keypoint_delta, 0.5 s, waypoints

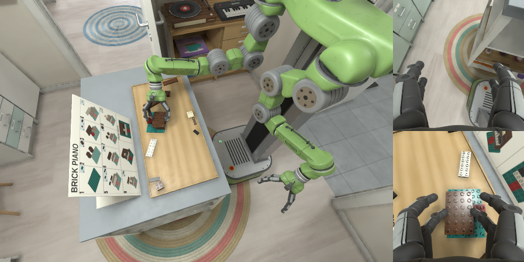R -193 767 494, -2 80 -60, -100 0 3, 80, tips 18 -47 146, 18 49 146, -18 32 149, -18 -31 148. L 357 844 133, -45 84 -31, -55 2 84, 126, tips 18 74 147, 18 -74 147, -18 -74 147, -18 74 147. Base. Camera 835, 1 88 48, 100 -1 0

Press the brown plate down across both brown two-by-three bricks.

R507494503506499500496501500t500497500i500501500m500509500r500489500 L499500499499501500499500501 B500500500
